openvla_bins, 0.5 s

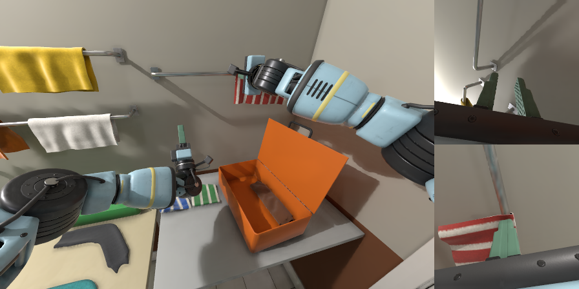R 93 -267 550, -23 -46 85, 0 -88 -48, 0. L -136 -52 547, -19 -93 30, -18 34 93, 28. Base. Head -4 29. Camera 1348, 0 -88 -48

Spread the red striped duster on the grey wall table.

105 131 123 128 128 128 0 128 128 128 128 128 128 65 128 128 128 128 128
